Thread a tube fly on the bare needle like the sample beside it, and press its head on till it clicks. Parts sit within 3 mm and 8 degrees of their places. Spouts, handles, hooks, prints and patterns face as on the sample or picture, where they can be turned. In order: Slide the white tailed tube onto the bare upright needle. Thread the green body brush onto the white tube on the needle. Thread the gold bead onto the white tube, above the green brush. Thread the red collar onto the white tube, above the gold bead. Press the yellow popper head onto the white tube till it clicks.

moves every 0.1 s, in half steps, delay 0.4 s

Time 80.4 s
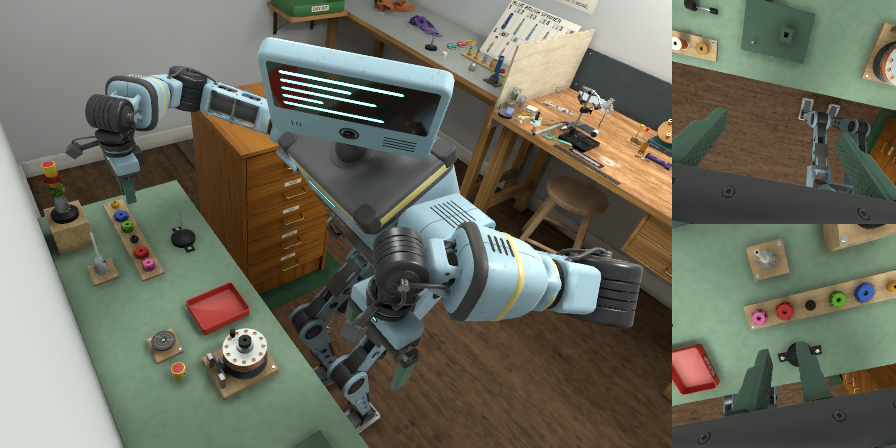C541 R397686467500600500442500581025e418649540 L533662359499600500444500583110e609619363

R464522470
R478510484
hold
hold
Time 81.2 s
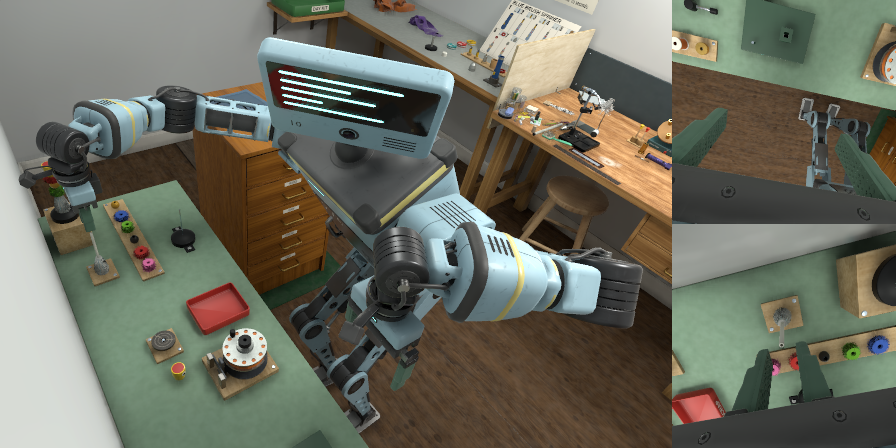C541 R380695453500600500442500581025e416652519 L533662359499600500444500583110e609619363

R501548498
R500556500
R500558500
R500550500
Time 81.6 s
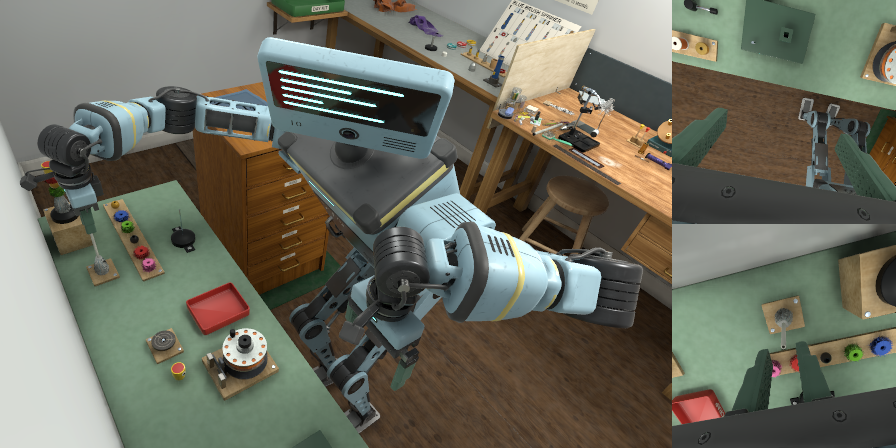C541 R380698452500600500442500581025e416654520 L533662359499600500443500583110e609619363

R500536500
R500520500
hold
R500502500
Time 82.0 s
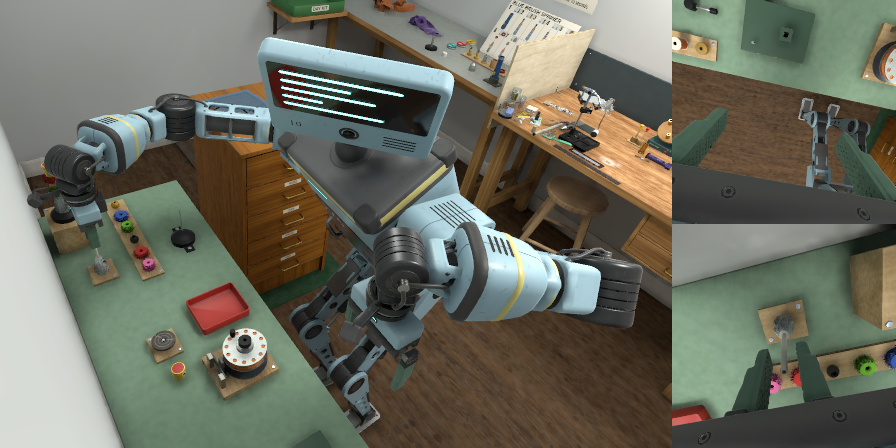C541 R380709452500600500442500581025e416658520 L533662359499600500444500583110e609619363

R500500500500500500474
hold
hold
hold
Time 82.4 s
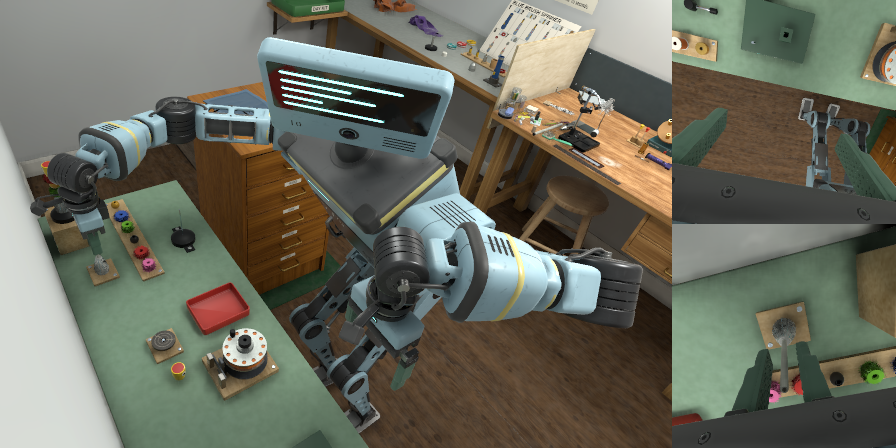C541 R380713452500600500442500581025e416661521 L533662359499600500444500583110e609619363

hold
hold
R500482500
R504462501
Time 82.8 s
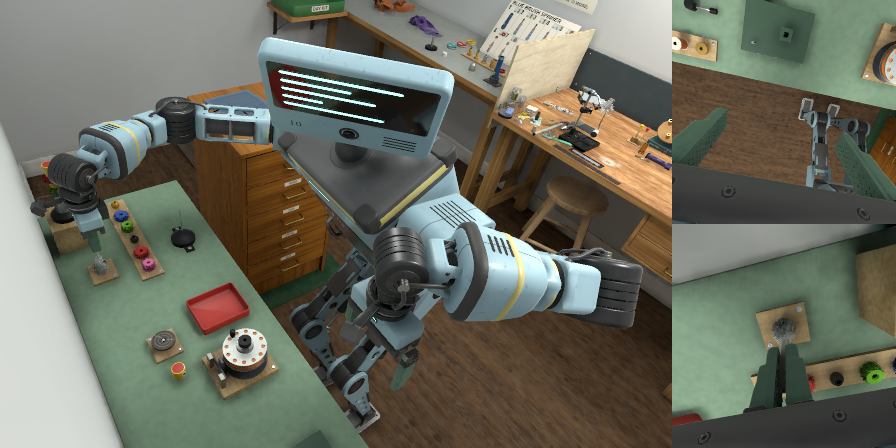C541 R380713452500600500442500581005e416661521 L533662359499600500444500583110e609619363

R516444514e499468515
R531434528
R548432544
R561438555
R569448563501500498500
R573454564
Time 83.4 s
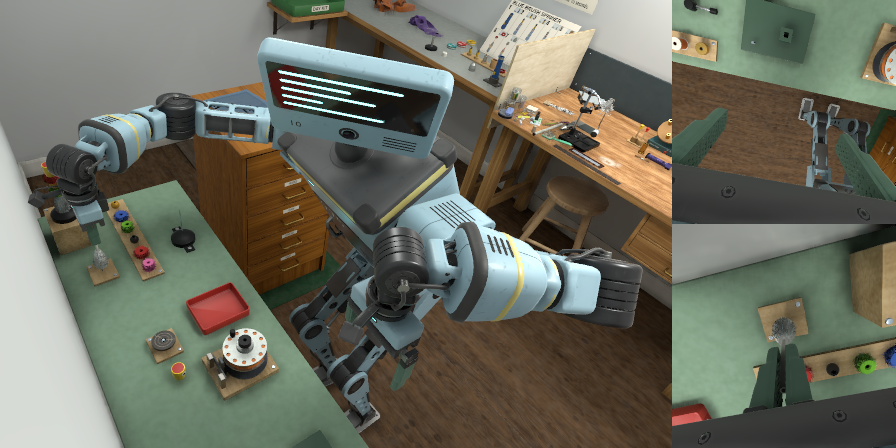C541 R382705453500600500442500581005e416657522 L533662359499600500443500583110e609619363

R576462567
R578470568e520490577
R576480567e522492571
R574486562e522500565
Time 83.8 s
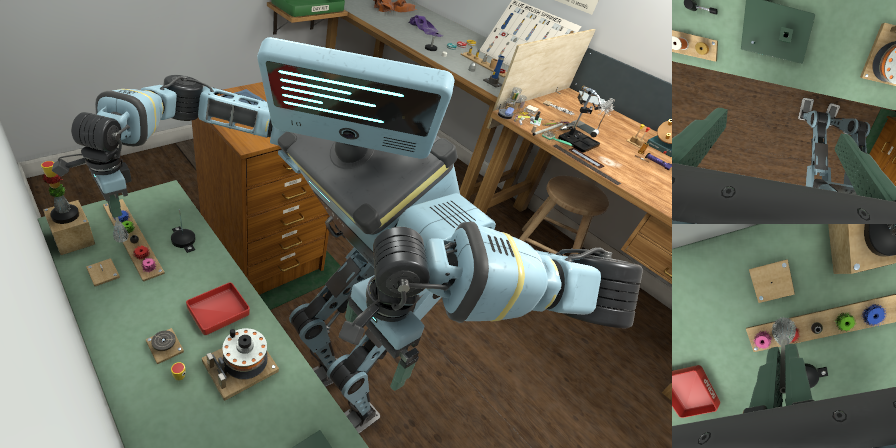C541 R394692464499600500442500581005e417652537 L533662359499600500444499583110e609619363

R562494552e519504553
R546498539
R524500521
hold
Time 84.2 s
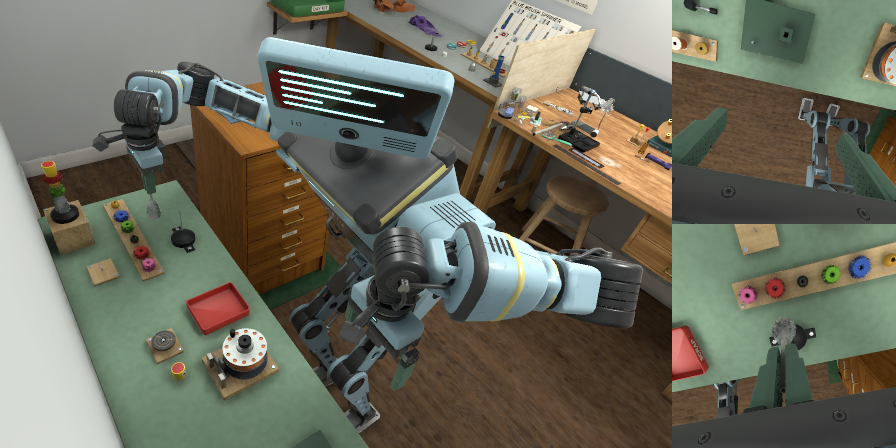C541 R411685479499600500442500581005e421650553 L533662359499600500444499583110e609619363

hold
hold
R500510500
R500518500
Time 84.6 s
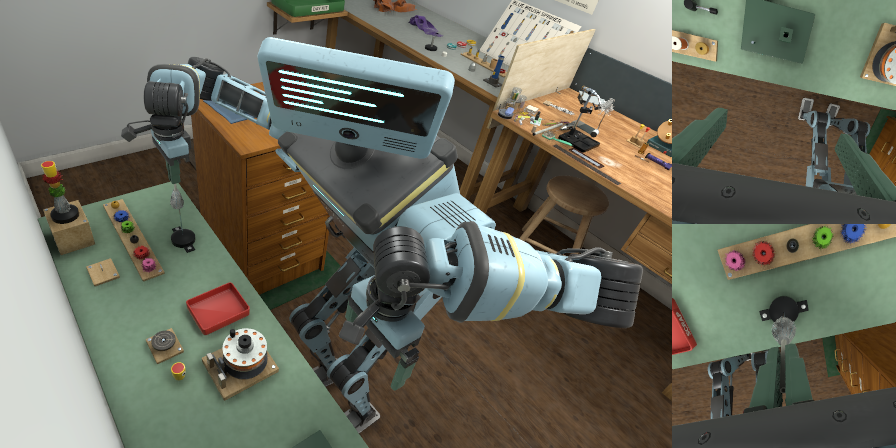C541 R421684487500600500442500581005e424651562 L533662359499600500444500583110e609619363

R500522500
R500522500
R500528500
R500536500
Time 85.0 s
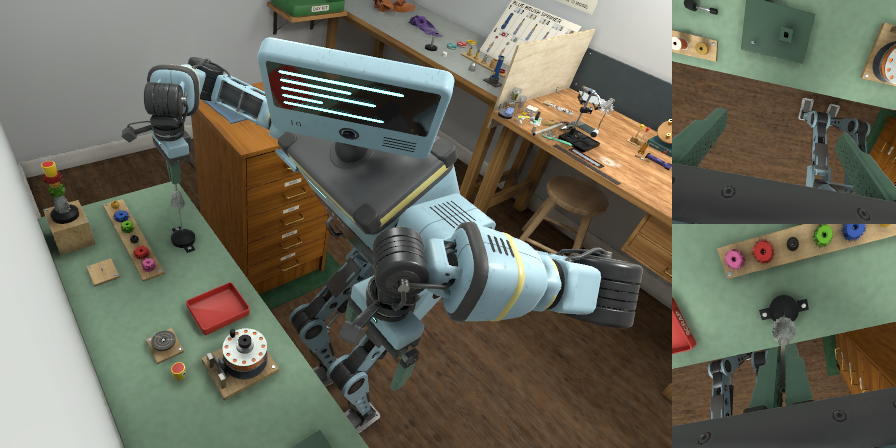C541 R421685487500600500442500581005e424651562 L533662359499600500444500583110e609619363

R500544500
R500550500
R500554500
R500554500
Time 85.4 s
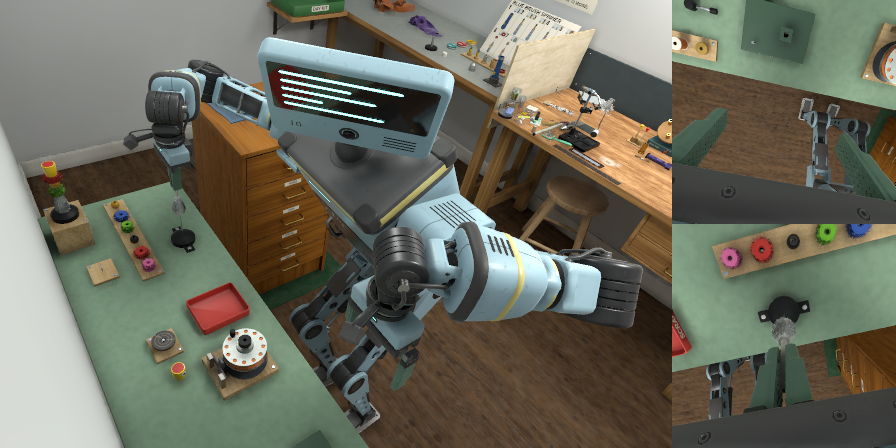C541 R421691487500600500442500581005e424654563 L533662359499600500444500583110e609619363

R500548500e502510507
R500538500
R500524500
R500512500500500500521
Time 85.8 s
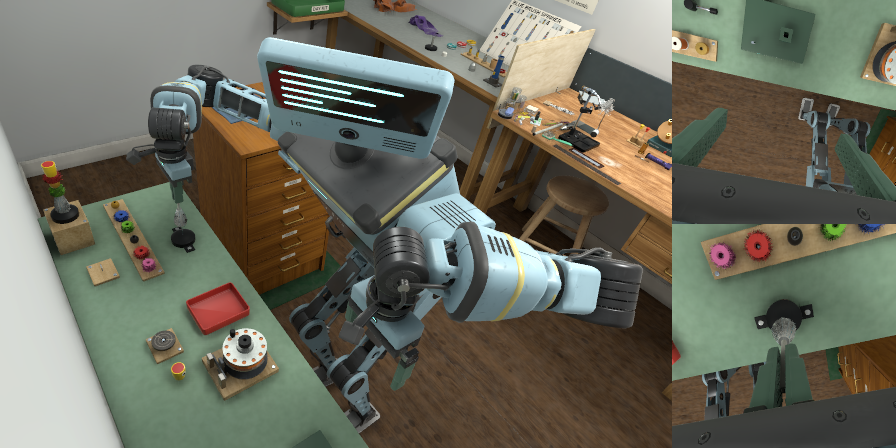C541 R421701487500600500442500581005e424657564 L533662359499600500444500583110e609619363

R500504500
hold
hold
hold
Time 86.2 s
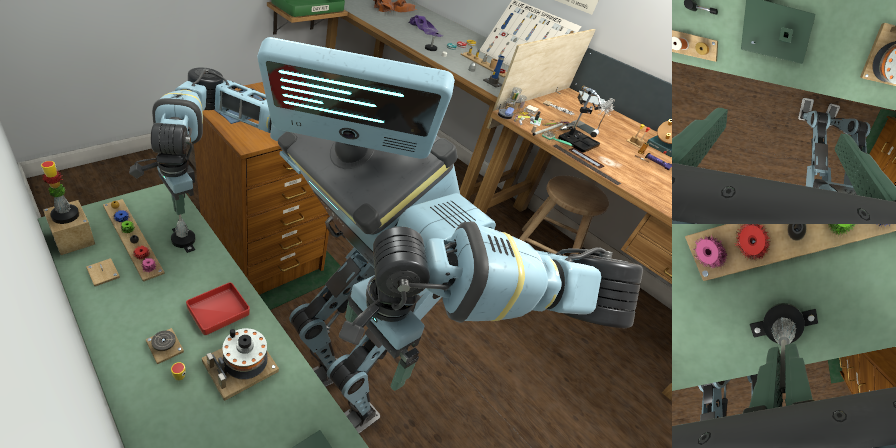C541 R421710487500600500442500581005e425660565 L533662359499600500443500583110e609619363

hold
R479502486500500500516
R456506474
R433514474
R416518485
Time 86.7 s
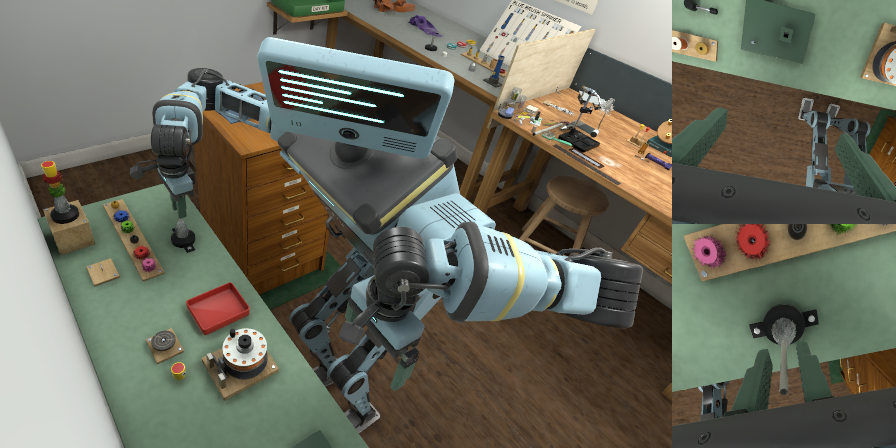C541 R421710487500600500442500581026e425660564 L533662359499600500444500583110e609619363

R410522502
R411526517
R417530526e500504500
R425530531
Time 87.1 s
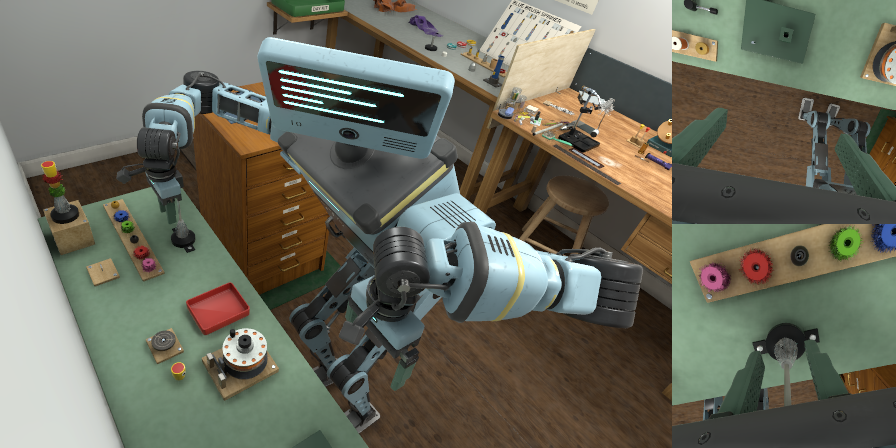C541 R412711483500600500442500581042e422661560 L533662359499600500443500583110e609619363

R440526526
R457522521
R477512511
hold
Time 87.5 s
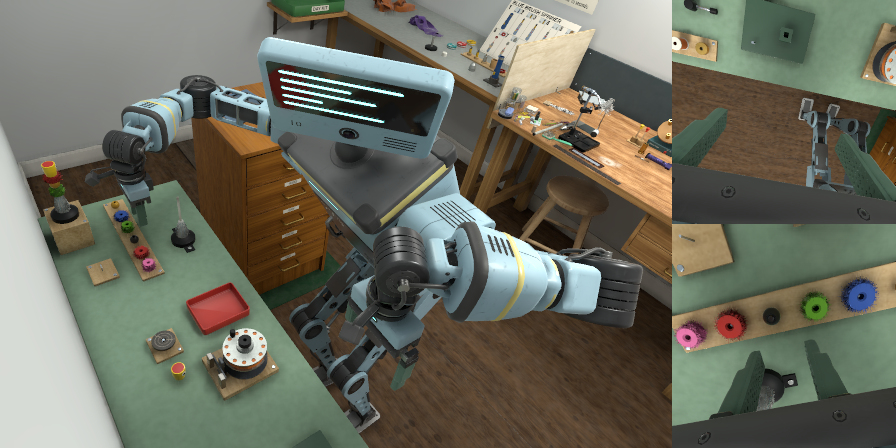C541 R393717486501600500442500581042e421662558 L533662359499600500444500583110e609619363

hold
hold
R501516498
R501534498
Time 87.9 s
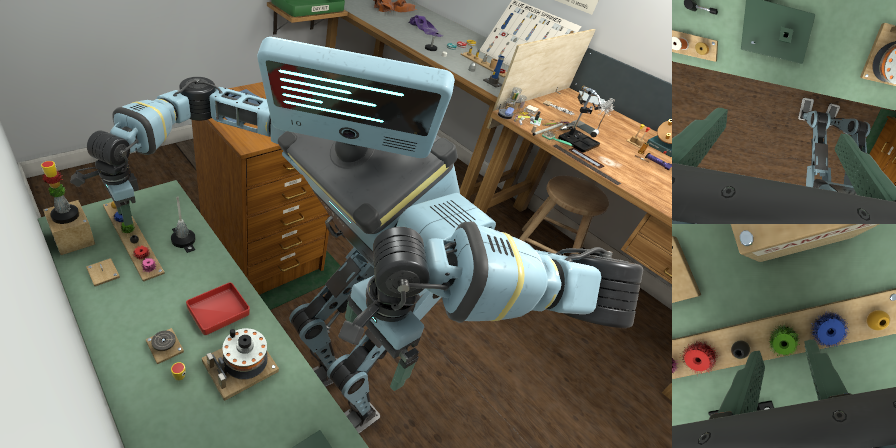C541 R383722491500600500442500581042e421664558 L533662359499600500444500583110e609619363

R501542498
R500540500
R500528500
R500516500
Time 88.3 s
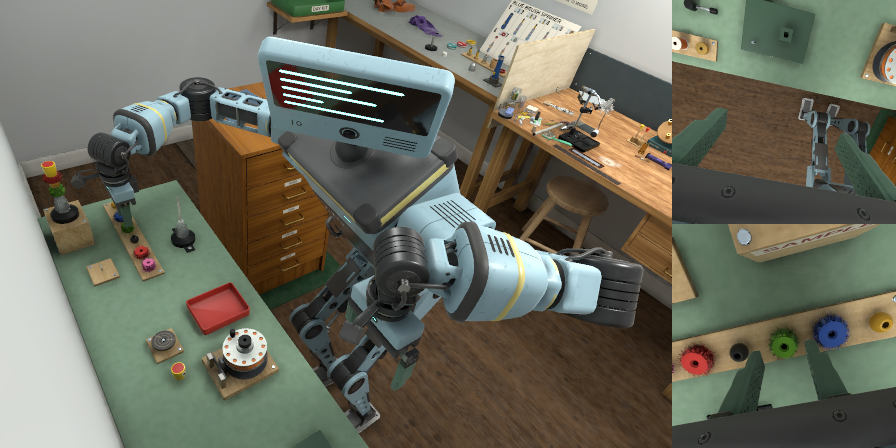C541 R384724490500600500442500581042e421664558 L533662359499600500443500583110e609619363

hold
hold
R500500500500500500483
hold
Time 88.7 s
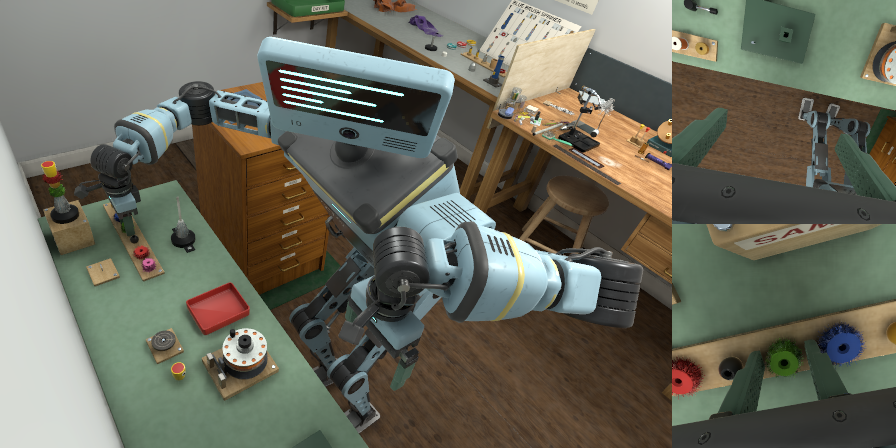C541 R383731490500600500442500581042e421667557 L533662359499600500444500583110e609619363

hold
hold
hold
R500500500500500500495
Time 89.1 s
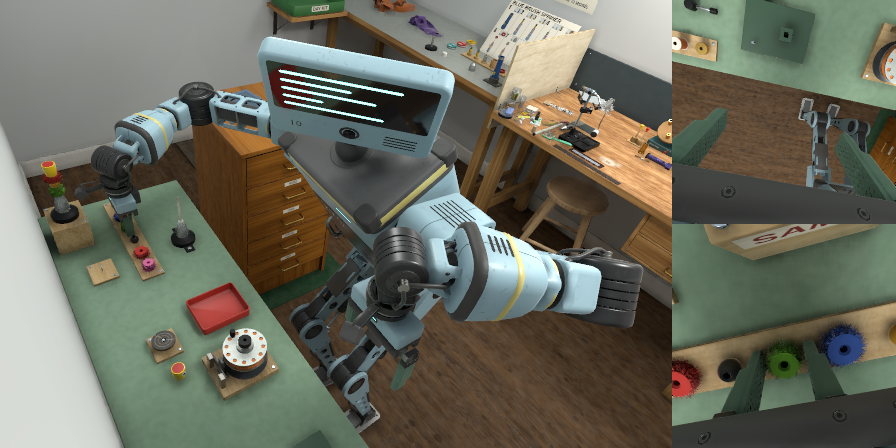C541 R383732490500600500442500581031e421668557 L533662359499600500443500583110e609619363

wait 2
R500484500
R501464498
R508446496
R518434496
R530426494e503470510
R541424491e504466508
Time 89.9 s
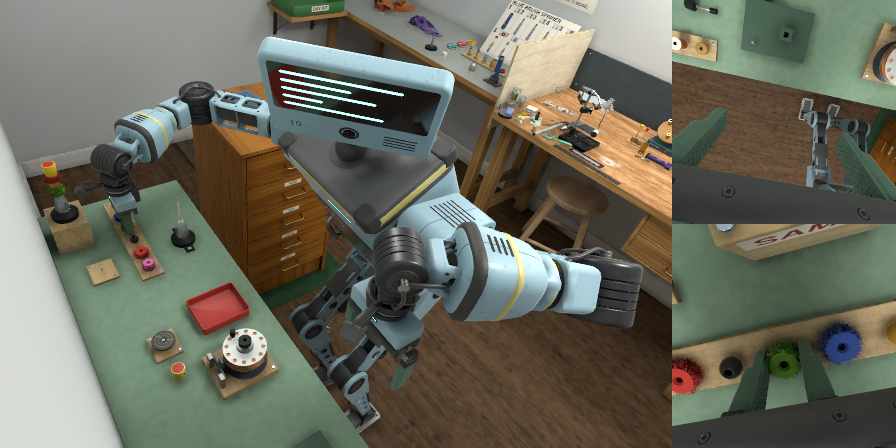C541 R383729490500600500442500581029e421667557 L533662359499600500444500583110e609619363

R553424489
R560428487
R565440489
R569442490
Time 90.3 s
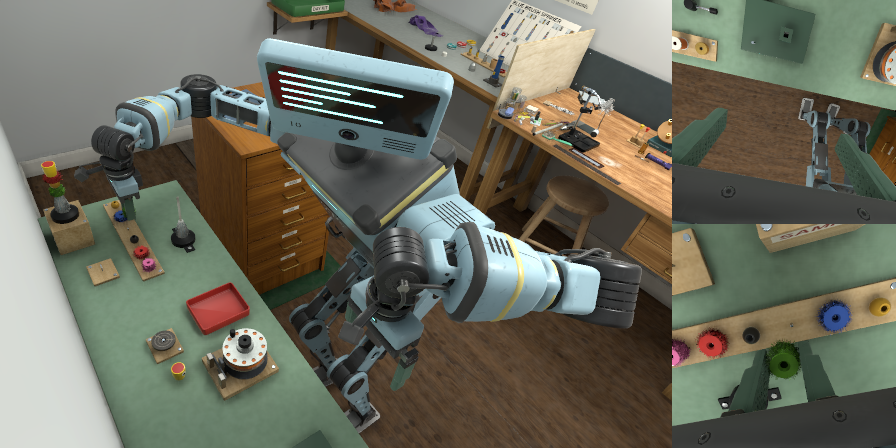C541 R390713489500600500442500581029e422661559 L533662359500600500443500583110e609619363

R571450491
R570458493
R559468495
R546478497
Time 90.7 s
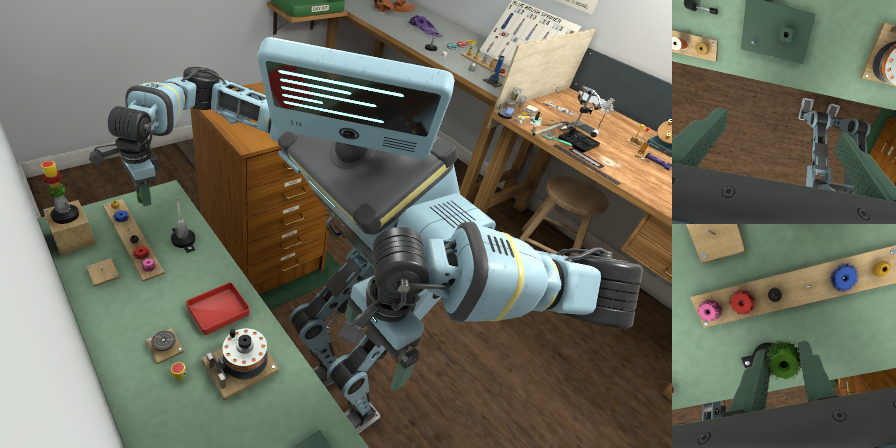C541 R402700486500600500442500581029e423657560 L533662359499600500444500583110e609619363

R524488498
hold
hold
R500502500
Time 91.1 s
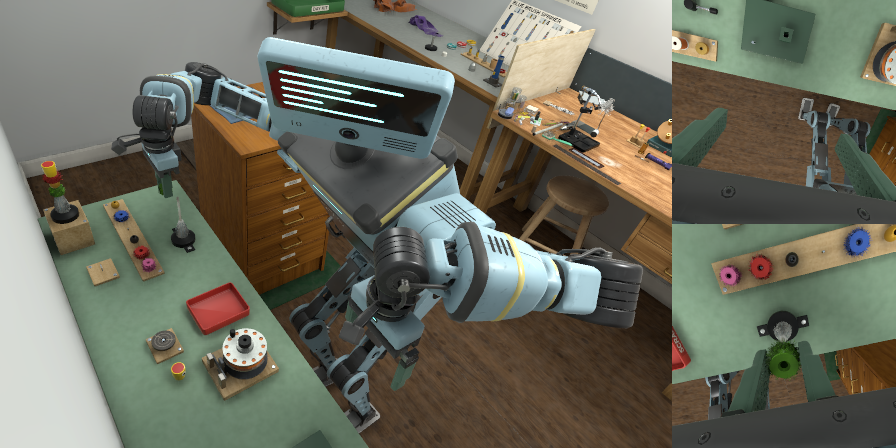C541 R416691485500600500442500581029e423654560 L533662359499600500443500583110e609619363

R502502501
R510508508
R517514512
R515518512
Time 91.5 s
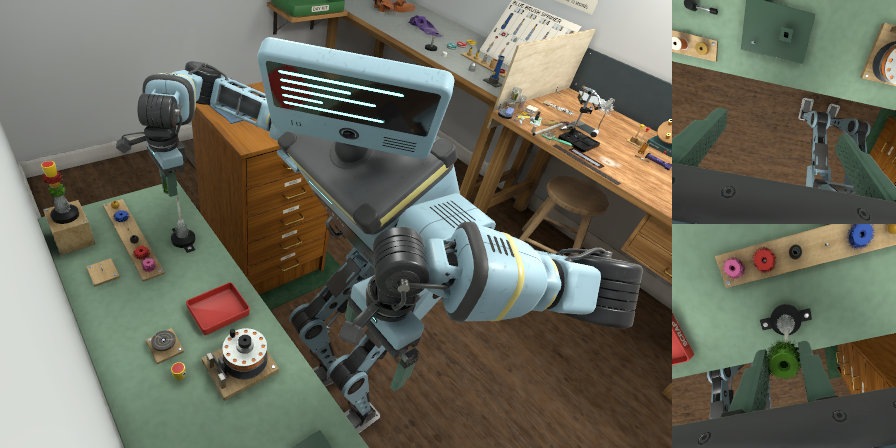C541 R418690485500600500442500581029e423653560 L533662359499600500443500583110e609619363

R508518507
R504518501
R500516500
R500516500
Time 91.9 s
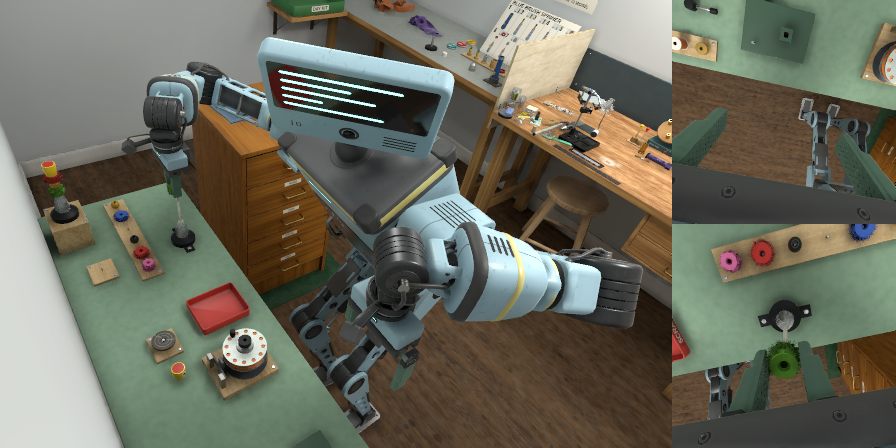C541 R420692487500600500442500581029e424654562 L533662359499600500444500583110e609619363

R500518500
R500528500e503504503
R500540500e502506507
R500554500
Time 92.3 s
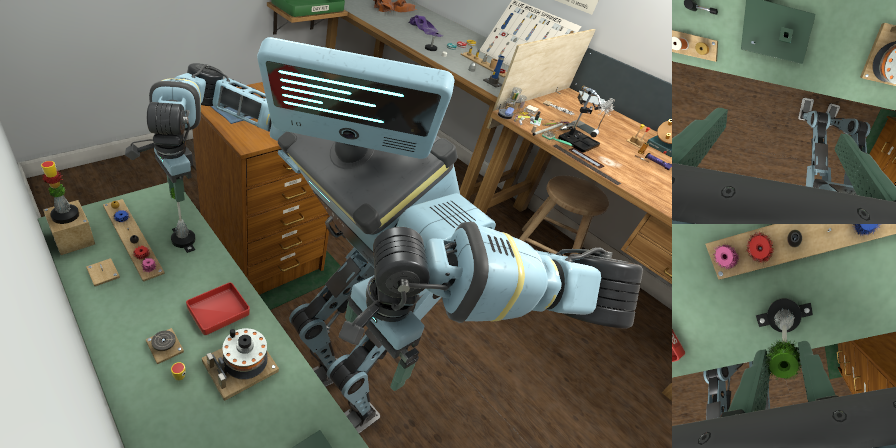C541 R421696487500600500442500581029e424656563 L533662359499600500443500583110e609619363

R500562500
R498558499
R500546500
R500530500
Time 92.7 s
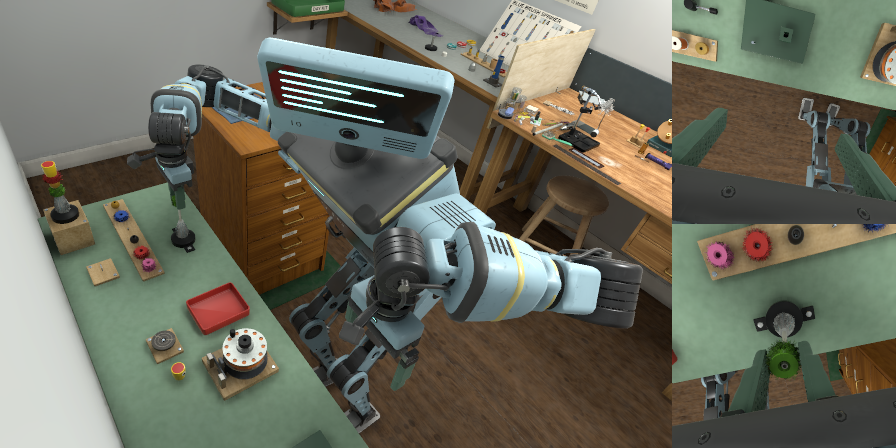C541 R421703487500600500442500581029e424657564 L533662359499600500444500583110e609619363

R500516500499500502512
R500506500
R500502500500500500500
hold
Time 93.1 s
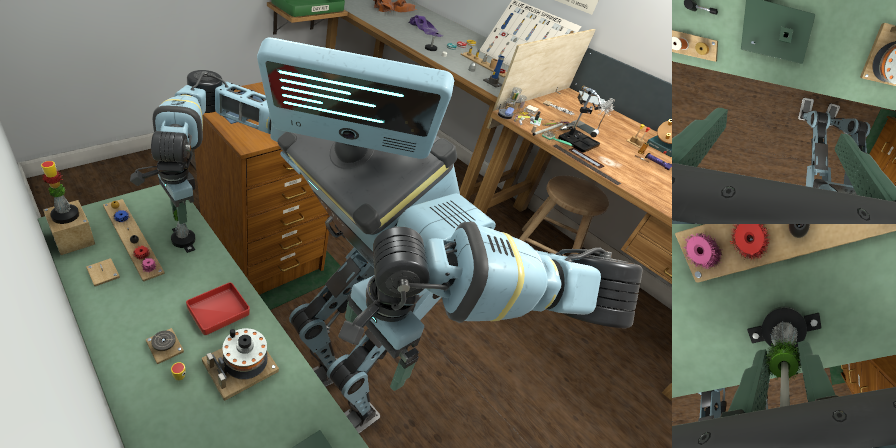C541 R421715487500600500442500581029e425661564 L533662359499600500444500583110e609619363

hold
hold
R479496488
R455492478
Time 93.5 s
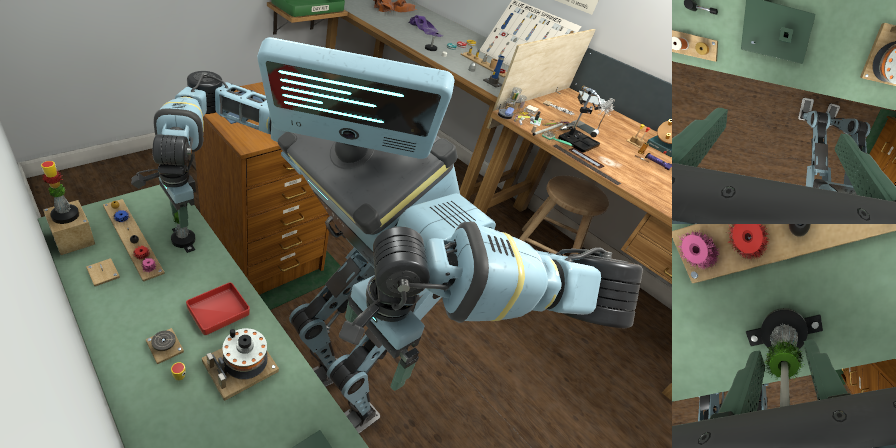C541 R421716487500600500442500581041e425662564 L533662359499600500443500583110e609619363

R430492482
R414494497500500500494e494492487
R409498519
R413502537
R416508551
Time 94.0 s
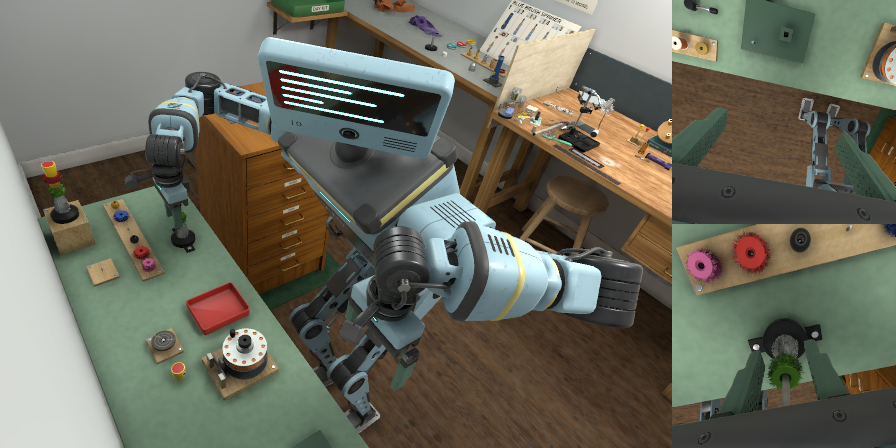C541 R416715485500600500442500581041e423662562 L533662359499600500443500583110e609619363

R421510557
R426512561
R427516563
R432520561
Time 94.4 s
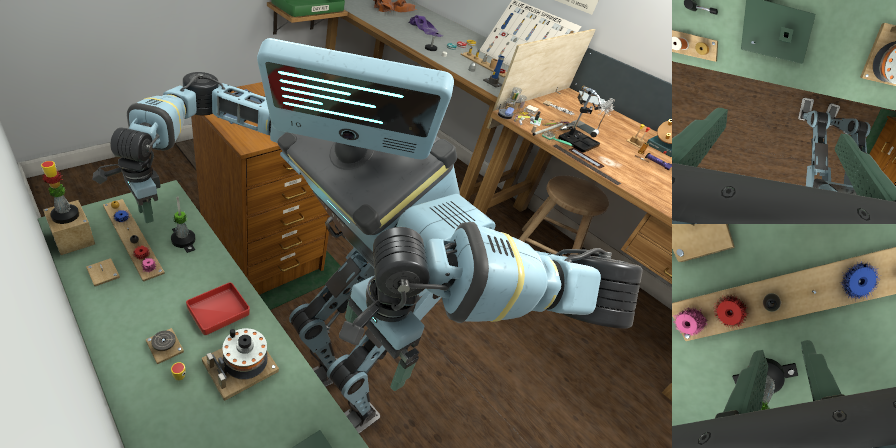C541 R395715489500600500442500581035e423662562 L533662359499600500444500583110e609619363

R436520556e501500503
R447518547
R461514533
R479508516
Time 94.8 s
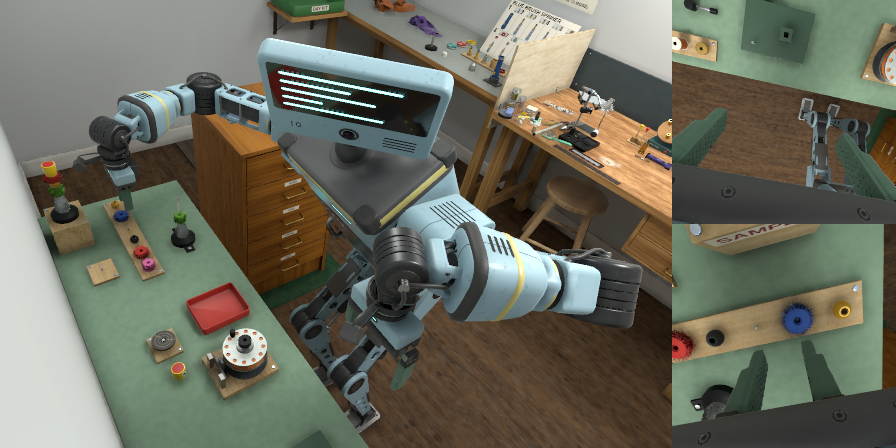C541 R380718501500600500442500581035e424663564 L533662359499600500444500583110e609619363

R494502504
hold
hold
R500516500
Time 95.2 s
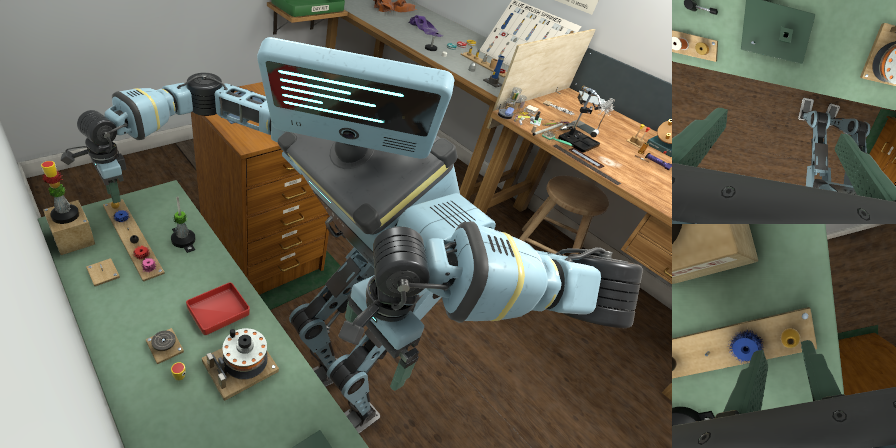C541 R368722512500600500442500581035e425664564 L533662359499600500444500583110e609619363

R500534500
R501542498
R501538498
R500526500
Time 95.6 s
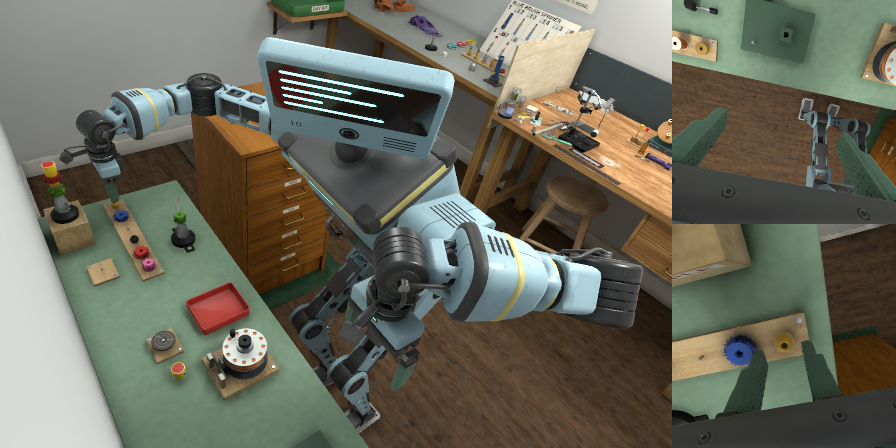C541 R368722512500600500442500581035e425664564 L533662359499600500444500583110e609619363

R500512500
R500504500
hold
R500500500500500500482
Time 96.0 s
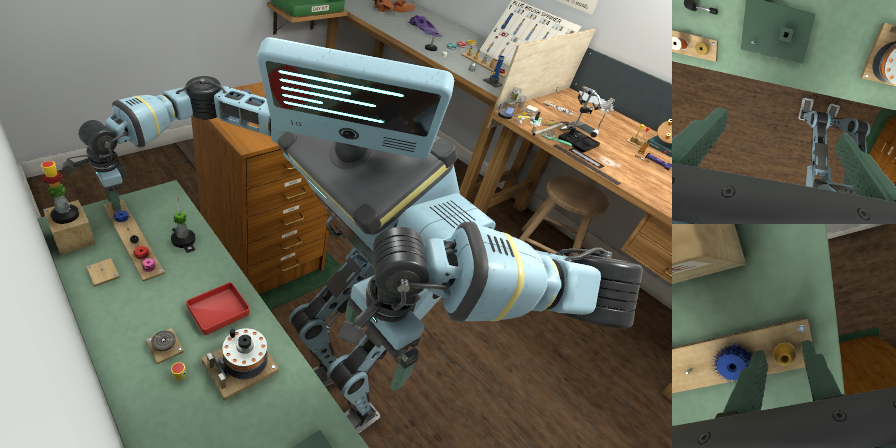C541 R368730512500600500442500581035e424666564 L533662359499600500444500583110e609619363

hold
hold
hold
hold
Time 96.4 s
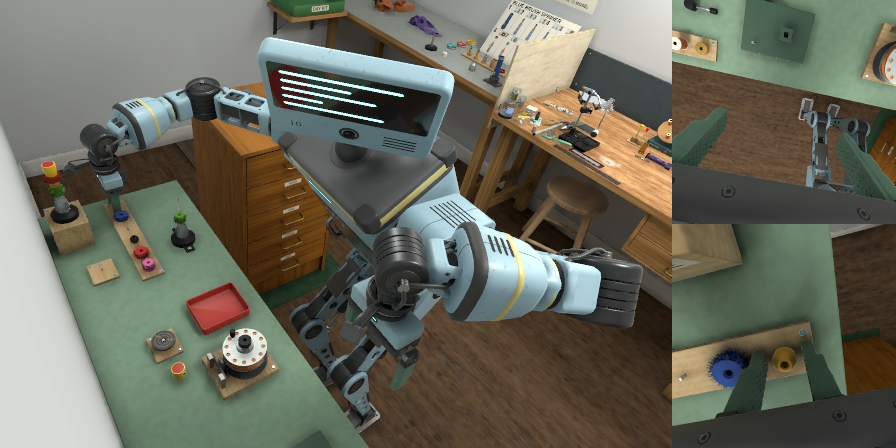C541 R368732512500600500442500581035e424667564 L533662359499600500443500583110e609619363

R500500500500500500495
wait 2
R502482501
R505464498
R519448490
R534438480
R551434469
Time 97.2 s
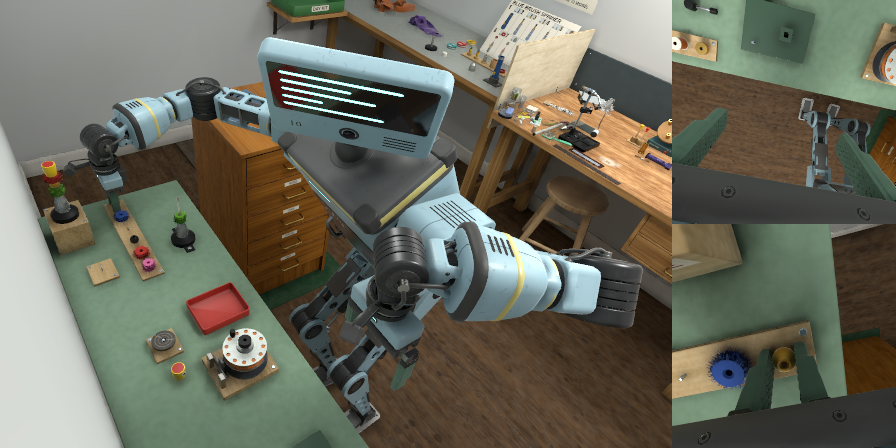C541 R368732512500600500442500581022e424667564 L533662359499600500443500583110e609619363

R561436464
R569438461e502476505
R573442460
R575446461
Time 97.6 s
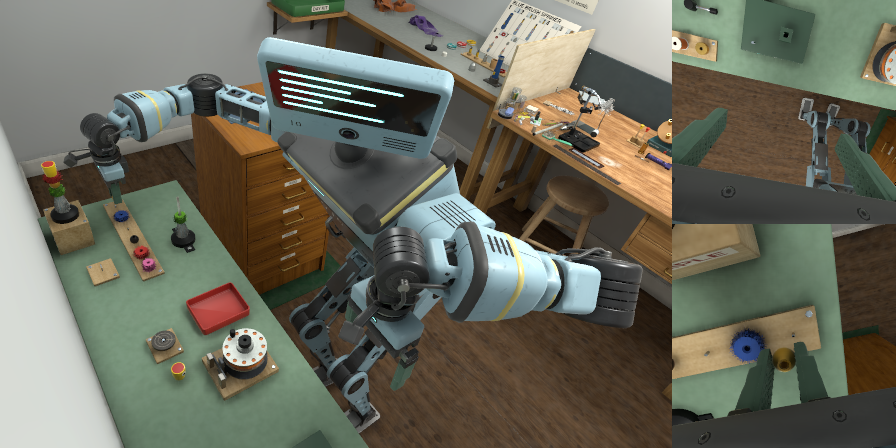C541 R372721510500600500442500581022e425664566 L533662359499600500444500583110e609619363

R578450460
R580454458
R580456458
R577460461
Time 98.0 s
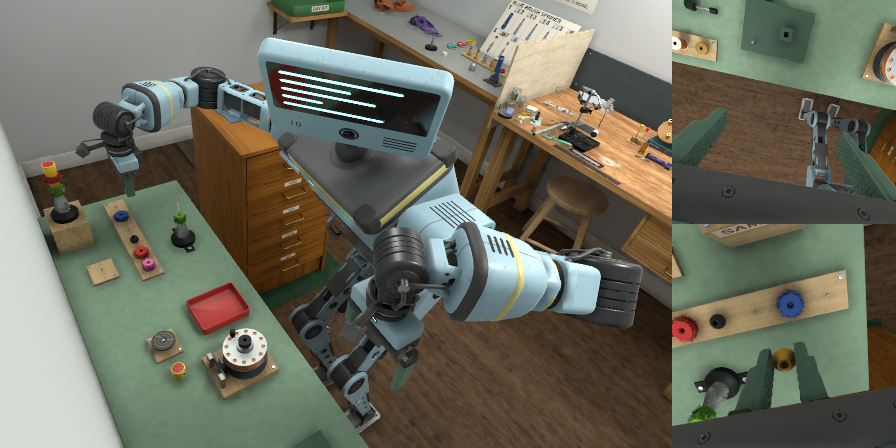C541 R386707501499600500442499581022e426660567 L533662359499600500443500583110e609619363

R574464465e493476478
R563472471
R548480479
R526490488
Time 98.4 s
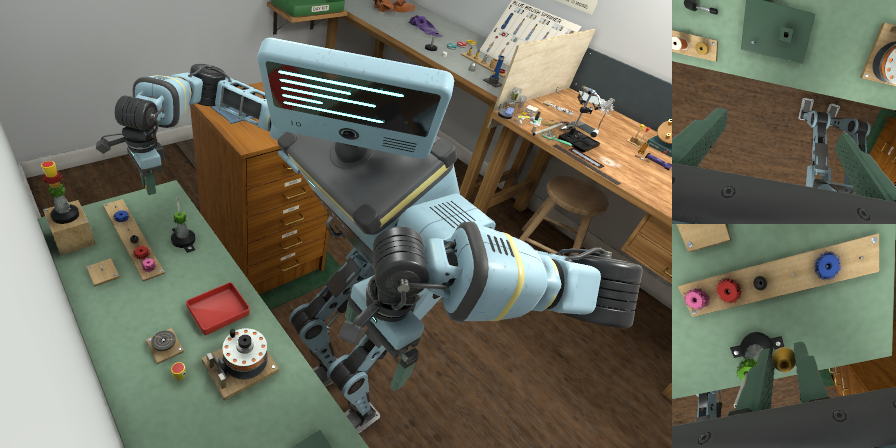C541 R404697493499600500442499581022e425657565 L533662359499600500443500583110e609619363

hold
hold
hold
R507508505
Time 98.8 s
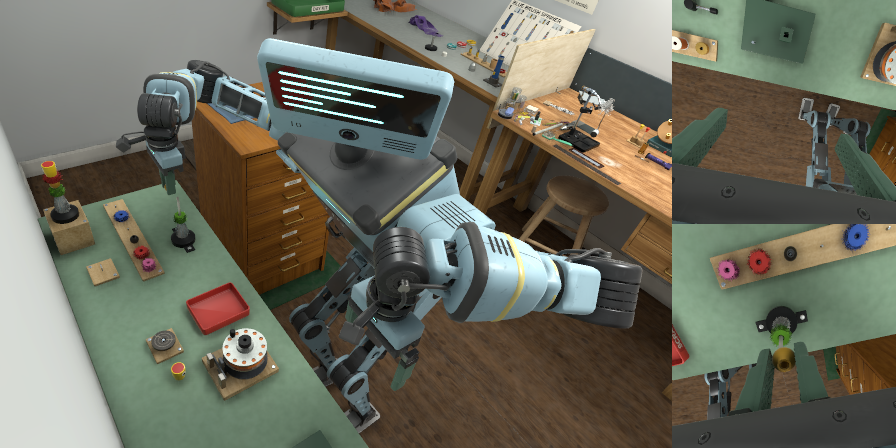C541 R418691486500600500442499581022e424653561 L533662359499600500444500583110e609619363

R514514509
R512518508
R505518504
R502518501
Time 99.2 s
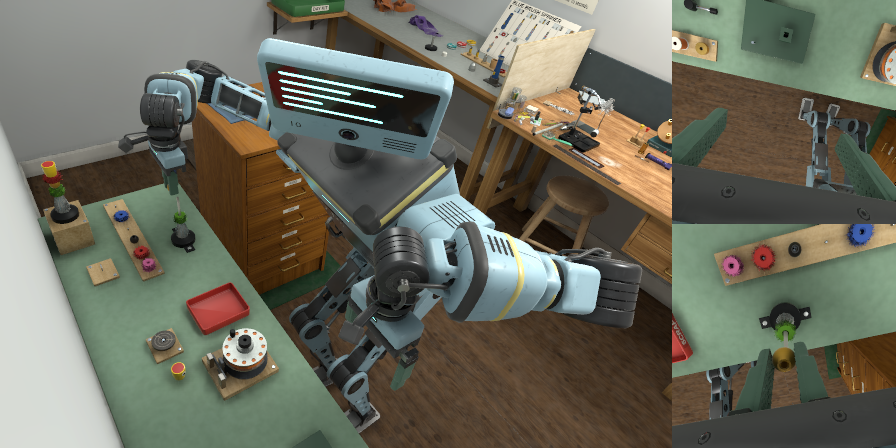C541 R418690486500600500442500581022e424653561 L533662359499600500444500583110e609619363

R500518500
R500516500
R500516500
R500522500
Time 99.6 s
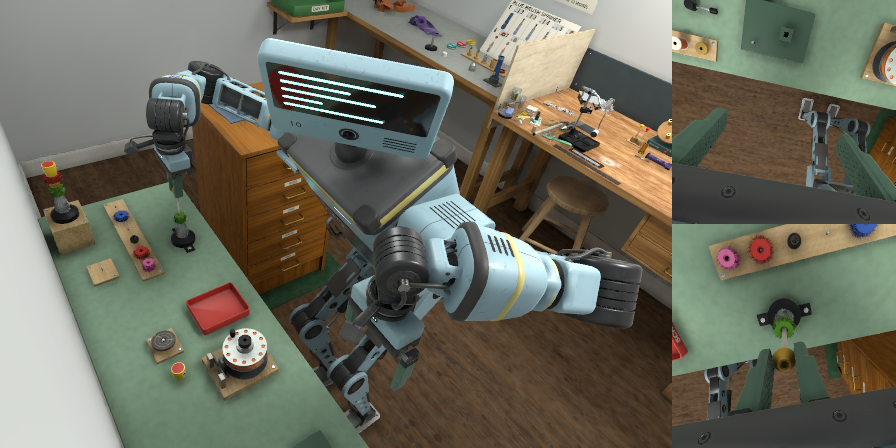C541 R421694487500600500442500581022e424654563 L533662359499600500444500583110e609619363

R500530500
R500538500
R500542500
R499540502
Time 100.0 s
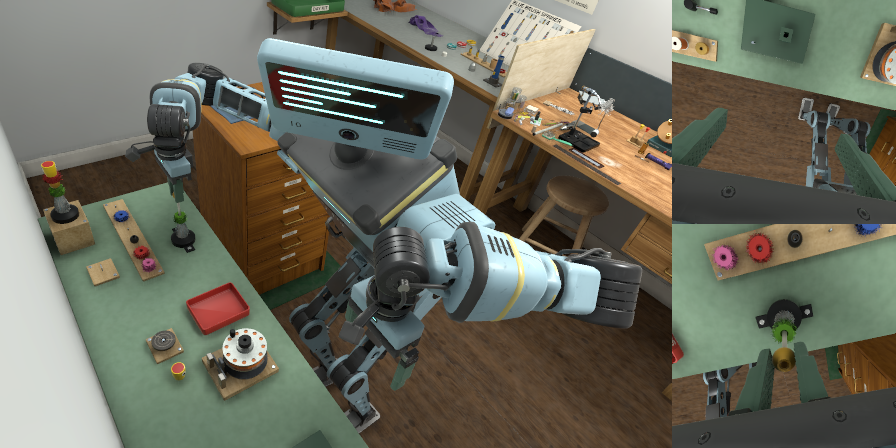C541 R421697487500600500442500581022e424656563 L533662359499600500444500583110e609619363

R500534500
R500522500
R500510500500500500514
R500504500
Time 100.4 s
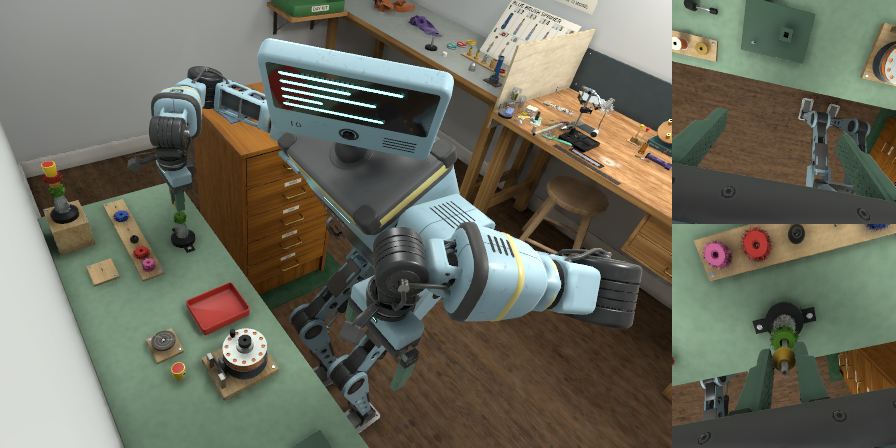C541 R421705487500600500442500581022e424659564 L533662359499600500444500583110e609619363

hold
hold
hold
hold
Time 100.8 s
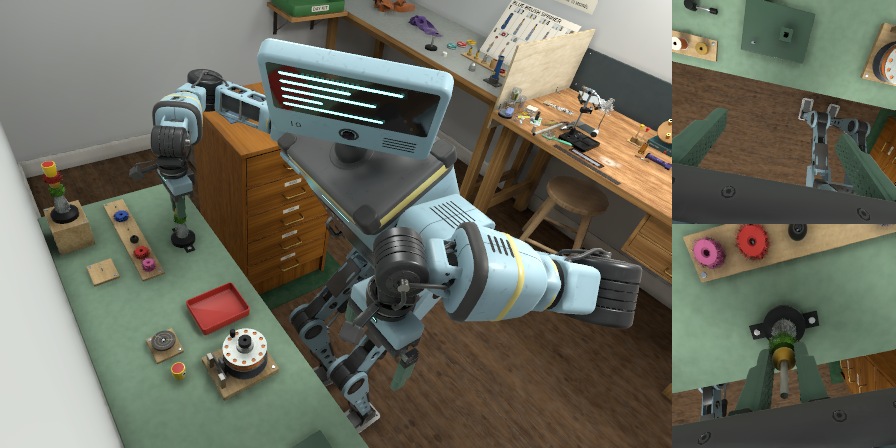C541 R421711487500600500442500581022e425661564 L533662359499600500444500583110e609619363

R480498484500500500511e493492485
R456498468e485490469
R441508452
R435524445
R437540444
